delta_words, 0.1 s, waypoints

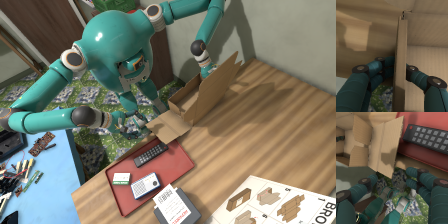R -221 599 361, 55 80 25, -43 52 -74, 51, tips 0 -35 146, 12 33 147, -12 33 146. L 156 676 602, 38 86 -33, -71 4 -70, 4, tips 0 20 144, 12 -1 145, -12 -1 146. Base. Camera 1523, -13 81 57, 99 16 0

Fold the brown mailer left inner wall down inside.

R left 24 down 9 near 8 tipaway 6 cw 15 tipleft 9 open 1t500500500i500501500m500499500 L away 1 tipaway 0 close 3t500488496i500512493m500513493 B500500500
